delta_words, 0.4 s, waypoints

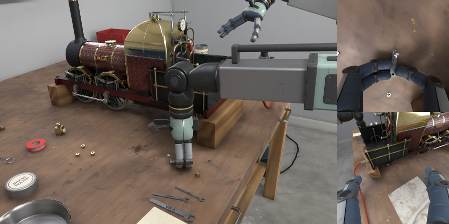R 243 218 1073, -64 59 -48, -61 -2 79, 126, tips 0 -75 146, 12 74 147, -12 74 147. L 18 464 638, 0 100 0, -7 0 100, 4, tips 0 11 128, 12 -9 129, -12 -10 130. Camera 463, -2 44 90, 100 4 0

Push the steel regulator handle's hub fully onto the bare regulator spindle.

R right 0 L up 18 close 4t500490495i500507497m500510495
